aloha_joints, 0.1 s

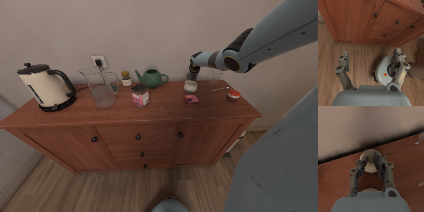R joints 29 45 32 21 -41 -147, 452 -802 839, 29 -52 -80, -87 -50 0, 19. L joints 10 31 62 90 -75 106, 461 335 818, 33 -76 -56, -76 -57 33, 104. Torso joints 534. Camera 128 -63 1221, 50 -56 -66, -75 -67 0
[0.173, 0.545, 1.086, 1.571, -1.305, 1.848, 1.00, 0.502, 0.781, 0.556, 0.363, -0.711, -2.569, 0.18, 0.534]

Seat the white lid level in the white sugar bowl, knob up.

[0.173, 0.545, 1.086, 1.571, -1.305, 1.848, 1.00, 0.477, 0.792, 0.604, 0.373, -0.738, -2.552, 0.00, 0.534]
